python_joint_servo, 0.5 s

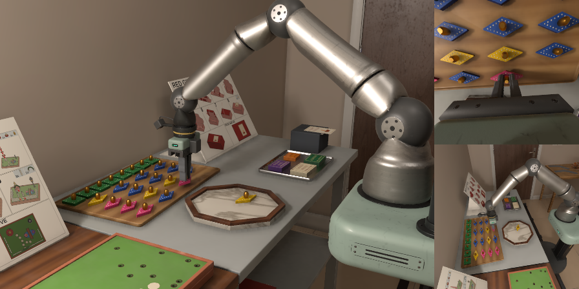R joints 16 51 18 87 -20 45 5, 626 -47 38, 0 0 -100, 8 -100 0, 12. Torso joints 508. Camera -93 1085 526, 46 -84 -28, -88 -48 1
arm.servo_j([0.287, 0.888, 0.312, 1.521, -0.348, 0.790, 0.088])
arm.gripper.move(0.012)
torso.move(0.508)

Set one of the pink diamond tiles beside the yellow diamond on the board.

arm.servo_j([0.356, 0.710, 0.378, 1.789, -0.383, 0.715, 0.033])
arm.gripper.move(0.000)
